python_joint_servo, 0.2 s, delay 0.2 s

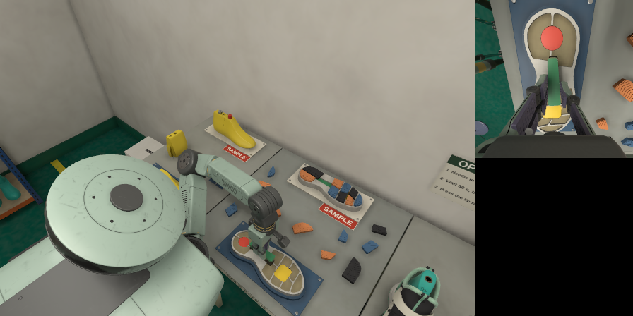R joints -48 108 47 136 46 104 -11, 435 -111 71, 1 0 -100, 100 1 1, 21. Torso joints 475. Base. Camera 56 -383 916, 52 50 -69, 67 -74 -3
arm.servo_j([-0.836, 1.884, 0.817, 2.366, 0.807, 1.813, -0.185])
arm.gripper.move(0.021)
torso.move(0.475)
base.move(0.000, 0.000, 0.000)

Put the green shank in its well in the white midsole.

arm.servo_j([-0.830, 1.871, 0.828, 2.368, 0.811, 1.812, -0.141])
arm.gripper.move(0.013)
